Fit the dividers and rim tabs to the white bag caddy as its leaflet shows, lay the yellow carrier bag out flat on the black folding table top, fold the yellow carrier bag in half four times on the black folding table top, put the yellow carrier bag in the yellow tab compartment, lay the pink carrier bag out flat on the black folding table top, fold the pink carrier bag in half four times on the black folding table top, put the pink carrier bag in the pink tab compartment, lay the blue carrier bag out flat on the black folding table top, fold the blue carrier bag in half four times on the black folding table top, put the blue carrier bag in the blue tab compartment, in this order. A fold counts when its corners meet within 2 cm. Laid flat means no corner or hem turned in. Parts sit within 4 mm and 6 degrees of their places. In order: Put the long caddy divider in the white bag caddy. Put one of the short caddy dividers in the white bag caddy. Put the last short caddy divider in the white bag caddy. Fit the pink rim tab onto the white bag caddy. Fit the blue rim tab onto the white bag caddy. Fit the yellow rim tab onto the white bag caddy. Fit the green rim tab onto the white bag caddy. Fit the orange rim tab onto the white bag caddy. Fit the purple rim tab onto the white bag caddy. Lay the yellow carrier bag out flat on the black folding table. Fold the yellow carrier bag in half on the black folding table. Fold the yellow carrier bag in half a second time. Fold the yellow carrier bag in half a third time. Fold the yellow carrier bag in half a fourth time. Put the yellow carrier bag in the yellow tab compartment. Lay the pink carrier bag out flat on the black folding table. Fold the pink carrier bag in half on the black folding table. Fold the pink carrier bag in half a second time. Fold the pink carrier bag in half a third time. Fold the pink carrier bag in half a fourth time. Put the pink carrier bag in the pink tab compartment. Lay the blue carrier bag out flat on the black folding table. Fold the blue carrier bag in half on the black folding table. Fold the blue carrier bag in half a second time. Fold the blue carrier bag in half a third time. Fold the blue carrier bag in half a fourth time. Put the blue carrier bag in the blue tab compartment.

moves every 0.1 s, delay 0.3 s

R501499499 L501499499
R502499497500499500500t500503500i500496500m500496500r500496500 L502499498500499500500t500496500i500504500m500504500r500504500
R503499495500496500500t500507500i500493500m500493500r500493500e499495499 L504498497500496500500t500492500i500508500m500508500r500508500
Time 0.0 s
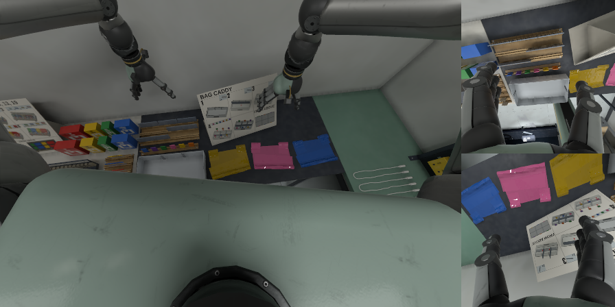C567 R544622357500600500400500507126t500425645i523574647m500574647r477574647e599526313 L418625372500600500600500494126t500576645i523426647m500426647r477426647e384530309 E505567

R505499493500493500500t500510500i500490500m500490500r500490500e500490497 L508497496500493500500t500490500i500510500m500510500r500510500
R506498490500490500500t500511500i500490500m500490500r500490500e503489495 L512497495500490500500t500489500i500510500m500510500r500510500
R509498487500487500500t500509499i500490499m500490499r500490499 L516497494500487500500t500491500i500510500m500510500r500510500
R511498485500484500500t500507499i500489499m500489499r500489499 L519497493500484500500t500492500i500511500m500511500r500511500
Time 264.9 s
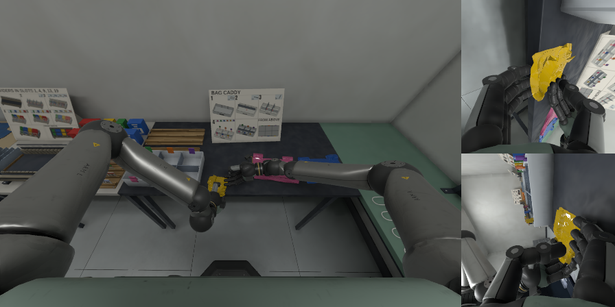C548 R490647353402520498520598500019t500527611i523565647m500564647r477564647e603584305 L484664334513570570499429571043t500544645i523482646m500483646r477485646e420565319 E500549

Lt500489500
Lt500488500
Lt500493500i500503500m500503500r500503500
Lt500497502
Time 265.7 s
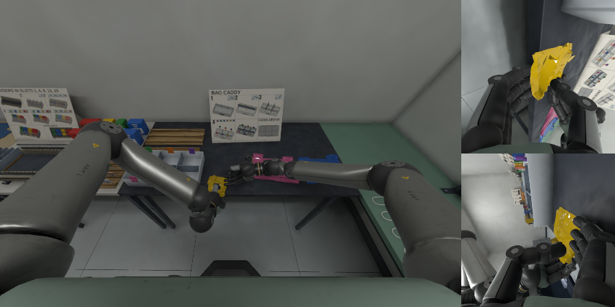C548 R490647353402520498520598500019t500527611i523564647m500564647r477564647e603584305 L484664333513570570499429571025t500530645i523487647m500487647r477487647e420566319 E500549

Lt500495500m500504499
Lt500495500
Lt500494500m500503500
Lt500494500m500503500
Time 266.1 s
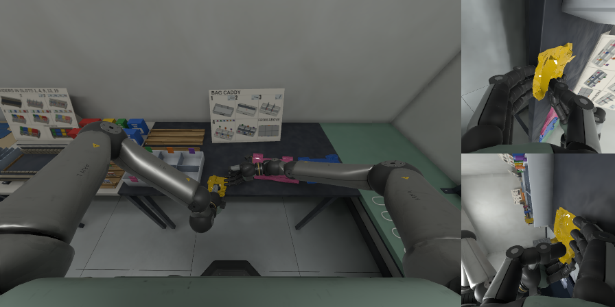C548 R490647353402520498520598500019t500527611i523564647m500564647r477564647e603584305 L484664333513570570499429571017t500526646i523488647m500491646r477490647e419566319 E500549

Lt500494500
Lt500494499i500503499m500504499
Lt500493499i500502499m500504498
Lt500493499i500501499
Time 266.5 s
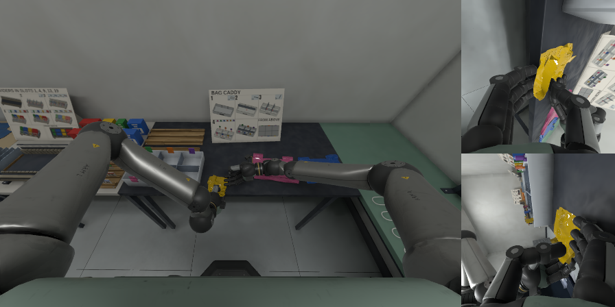C548 R490647353402520498520598500019t500527611i523564647m500564647r477564647e603584305 L484664333513570570499430571010t500520646i523489647m500493646r477490647e419566319 E500549

hold
hold
hold
hold
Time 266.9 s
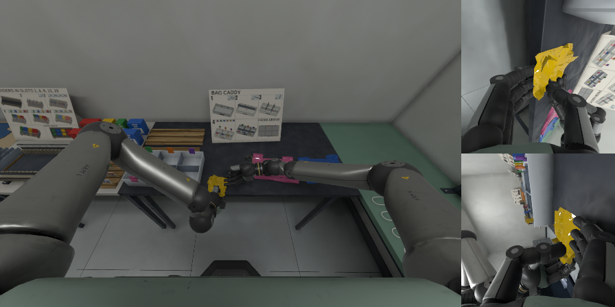C548 R490647353402520498520598500019t500527611i523564647m500564647r477564647e603584305 L484664333513570570499430571004t500514646i523490646m500493646r477490647e419566319 E500549

hold
hold
hold
hold
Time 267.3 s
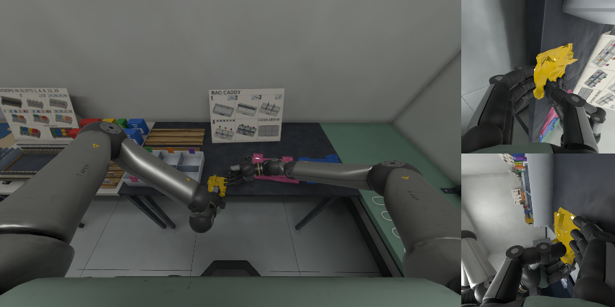C548 R490647353402520498520598500019t500527611i523564647m500564647r477564647e603584305 L484664333513570570499430571002t500512646i523489646m500493646r477490647e419566319 E500549

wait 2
R500501499 L500494502496500501500
R500502499 L500490504491500501500e488489500
L500488505489500500500
L500488507489500500500
L500490507489500500500t500497499
L500490507488500500500
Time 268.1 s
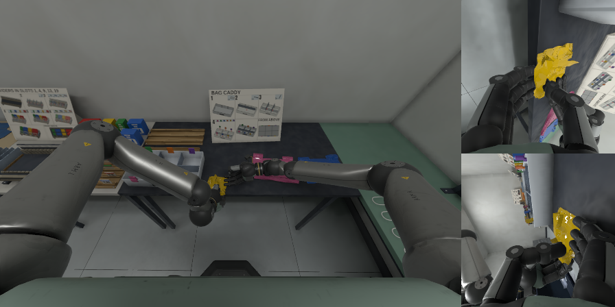C548 R490647353402520498520598501018t500527611i523564647m500563647r477563647e603584305 L484662334513576563499436577002t500511645i523489646m500492646r477490647e417565318 E500549

L500491507486500500500i500502500
L500491507484500500500
L499492508483500500500
L500493508483500500500
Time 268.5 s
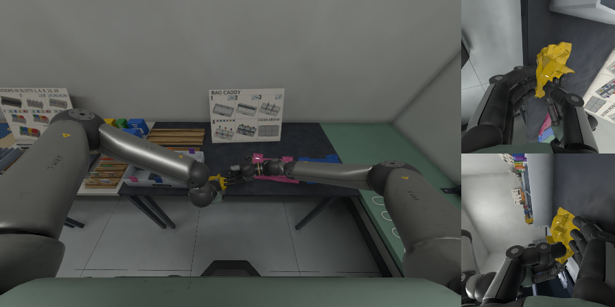C548 R490647353402520498520598500018t500527611i523564647m500563647r477563647e603584305 L484658336513586549499451587000t500511645i523490646m500493646r477490647e412557318 E500549

L500494509483500500500
L499495508484500500500e505492502
L499496508484500500500
L500497509484500500500
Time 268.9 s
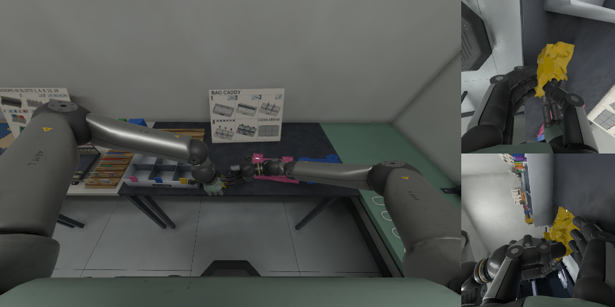C548 R490647353402520498520598500018t500527611i523564647m500563647r477563647e603584305 L484656340513596525498475597000t500511645i523489647m500493646r477490647e409551317 E500549

L500497509484500500500
L500498508484500500500
L500499509484500500500
L500500508486500500500
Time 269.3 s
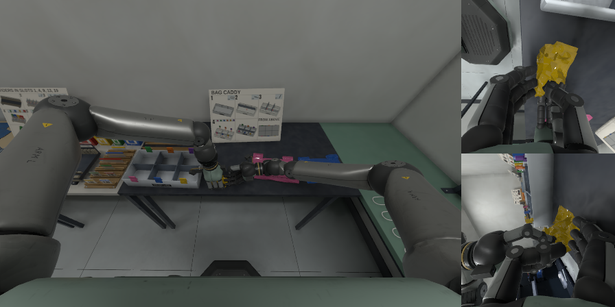C548 R490647353402520498520598501018t500527611i523564647m500563647r477562647e603584305 L484654343513599501498499600000t500511645i523489647m500493646r477490647e412549318 E500549

L499501508487500500500
L499502508487500500500
L500503508487500500500
L500504507488500500500
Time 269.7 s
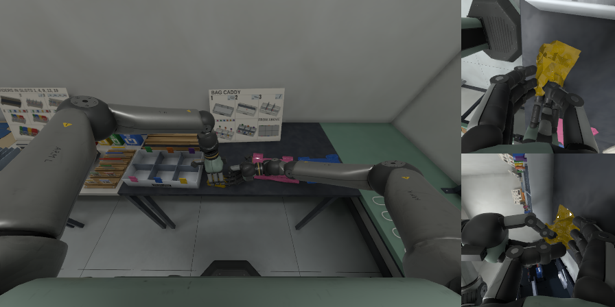C548 R490647352402520498520598501018t500527611i523564647m500563647r477562647e603584305 L484654346514597481498519598000t500511645i523489647m500493646r477490647e420550320 E500549

L499504506490500500500
L499504505492500500500
L499505505494500501500
L499505505494500501500e541511496
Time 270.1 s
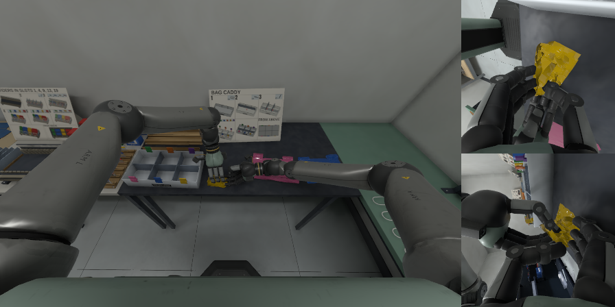C548 R490647352402520498520598501018t500527611i523564647m500563647r477562647e603584305 L484656350515591460499540592000t500511645i523489647m500493646r477490647e433554322 E500549

L499507504494500500500e539514494
L499505504495500500500e534518491
L500502502
hold
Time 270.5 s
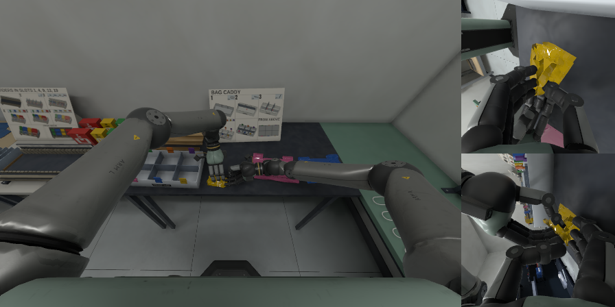C548 R490647352402520498520598501018t500527611i523564647m500563647r477562647e603584305 L484658352514587452498548587000t500511645i523489647m500493646r477490647e449558322 E500549

hold
L498499498
hold
hold
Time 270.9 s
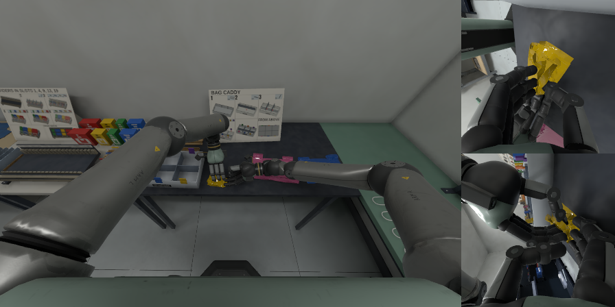C548 R490647352402520498520598501018t500527611i523564647m500563647r477563647e603584305 L484659354514584448499552585000t500511645i523489647m500493646r477490647e458563320 E500549

hold
L498499497
hold
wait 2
L499500498500501499500
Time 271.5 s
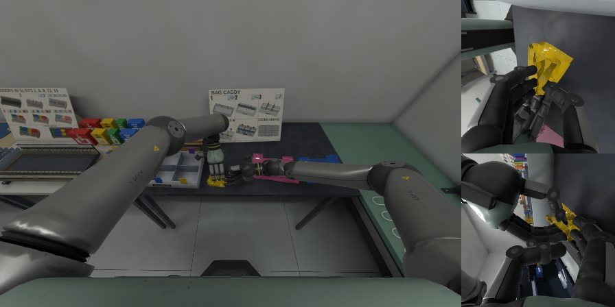C548 R490647352402520498520598501018t500527611i523564647m500563647r477563647e603584305 L484659354514584448499552585000t500511645i523489647m500493646r477490647e457562320 E500549

L499500498500502499500
L499499497
L500498497500501500500
L500499498500501500500
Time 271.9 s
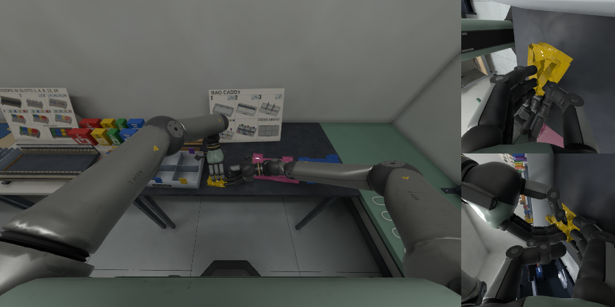C548 R490647352402520498520598501018t500527611i523564647m500563647r477563647e603584305 L484659354514584448500552585000t500511645i523489647m500493646r477490647e457562320 E500549

hold
hold
L498499497
hold
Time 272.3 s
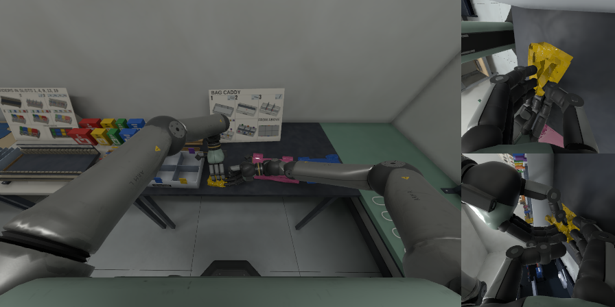C548 R490647352402520498520598501018t500527611i523564647m500563647r477563647e603584305 L484659353513584448501553585000t500511645i523489647m500493646r477490647e458562320 E500549

hold
hold
L498499502503497501500t500503500i500499500m500494501r500498500
L498498506506493502500t500508499i500495500m500490501r500494500
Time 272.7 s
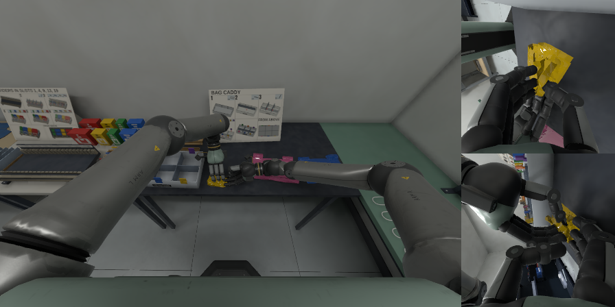C548 R490647352402520498520598501018t500527611i523564647m500563647r477563647e603584305 L484659353513584448501553585000t500511645i523489647m500493646r477490647e458562320 E500549

L496498507506492502500t500513499i500492500m500485501r500491500
L495499506507493502500t500513500i500489500m500487500r500489500
L495499505510497502500t500511500i500489500m500489500r500489500
L494498506513500502500m500494500
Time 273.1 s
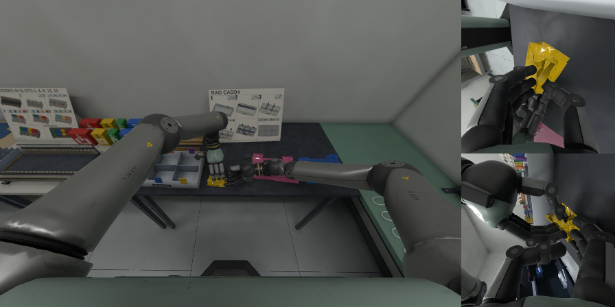C548 R489647352402520498520598501018t500527611i523564647m500563647r477563647e603584305 L484659356515587453494548588009t500514645i523487647m500487647r477487647e455561321 E500549

L492498506516503503500i500495500
L492499506518505503500
L494500504517505503500
L497501501515504502500
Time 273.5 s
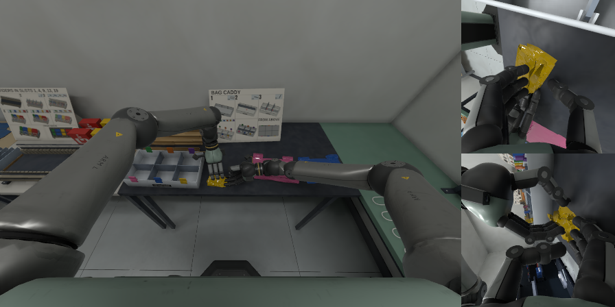C548 R490647352402520498520598501018t500527611i523564647m500563647r477563647e603584305 L482659359514593466489536593032t500525645i523477647m500476647r477477647e440558322 E500549

L499501499514503501500
L499503498513503501500
L500504498513503501500
L501505498512503501500
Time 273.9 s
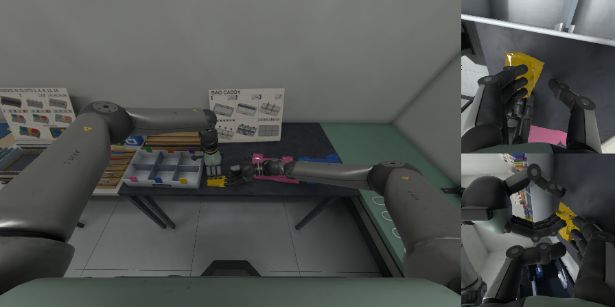C548 R490647352402520498520598501018t500527611i523564647m500563647r477563647e603584305 L480660361507599492496508600035t500527645i523474647m500474647r477475647e427554322 E500549

L500503498507502501500
hold
hold
R500503499 L499501500r500499500e502499500
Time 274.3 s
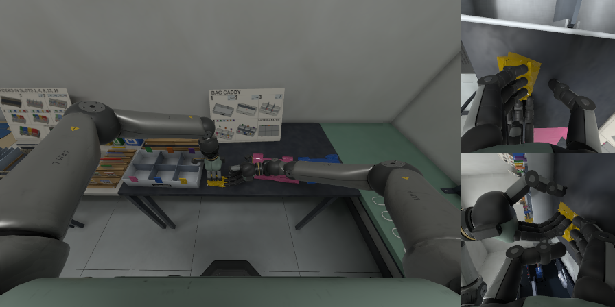C548 R490647353402520498520598501018t500527611i523564647m500563647r477563647e603584305 L480661361505599510500490600035t500527645i523475646m500475646r477475647e421553321 E500549

R500504499 L499500500e502499500
R500504499 L500500500500502499500e502498501
L501500500500505499500e502499501
L503500500500506500500
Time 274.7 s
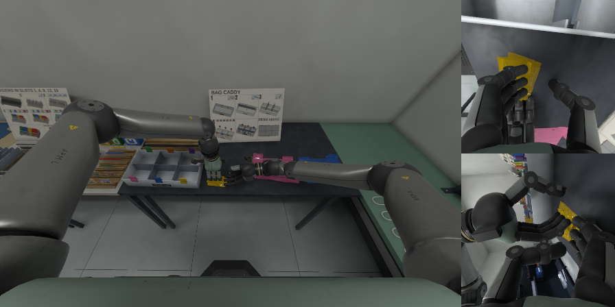C548 R490647353402520498520598501017t500527611i523563647m500562648r477562647e603584305 L480661361505599510500490599035t500527645i523475646m500475646r477475647e420552321 E500549

L504500502500505500500
L504500502500506500500
L505500501500506500500
L504500501501506500500
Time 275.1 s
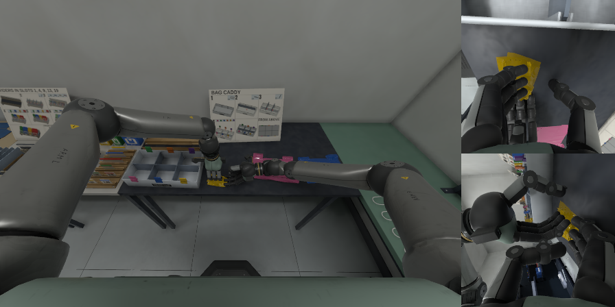C548 R490648353402520498520598501016t500527611i523562647m500561648r477562647e603584305 L481661362506599510507490599035t500527645i523475646m500475647r477475647e421552321 E500549

L502500501501505500500
L501501500500503500500i500499501
L500503500
hold
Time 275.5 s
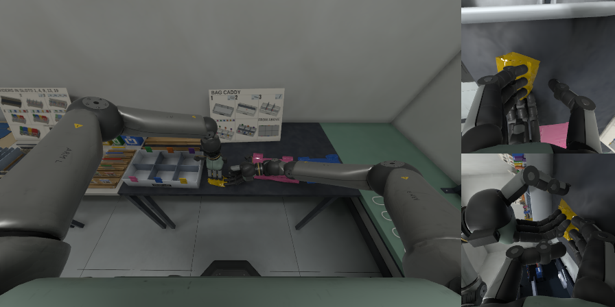C548 R490648353402520498520598501016t500527611i523562647m500561648r477562647e603584305 L483661363507599510516489598035t500527645i523475646m500475647r477474647e423551321 E500549

hold
R501498499
R503493499 Li500500501
R506492499
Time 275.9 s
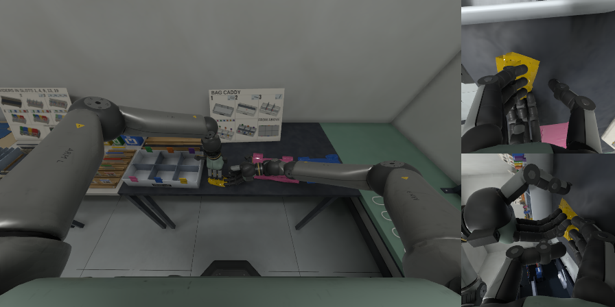C548 R490648353402520498520598501016t500527611i523562647m500561648r477562647e603584306 L483661363507599509517490598035t500527645i523474647m500475647r477474647e424551322 E500549

R510494499 Lr500501500
R514497499
R519497500
R521497500 L500501498
